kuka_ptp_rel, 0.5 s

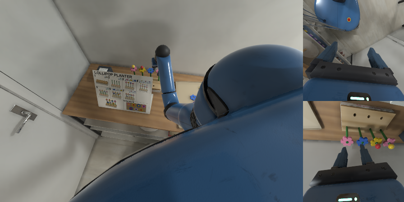R joints 24 21 103 -1 -100 3, 576 -437 244, 39 -18 -90, 45 90 1, 40. L joints -1 -52 143 0 -92 0, 137 215 113, 0 0 -100, 0 100 0, 94. Torso joints 755. Base. Camera 84 -39 864, 41 -29 -87, -58 -82 0

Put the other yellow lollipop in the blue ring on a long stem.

R: PTP_REL {A1 13.46, A2 -14.03, A3 13.89, A4 -2.69, A5 0.21, A6 5.68}
L: PTP_REL {A1 -0.12, A2 -0.10, A3 0.03, A4 -0.01, A5 0.10, A6 0.12}
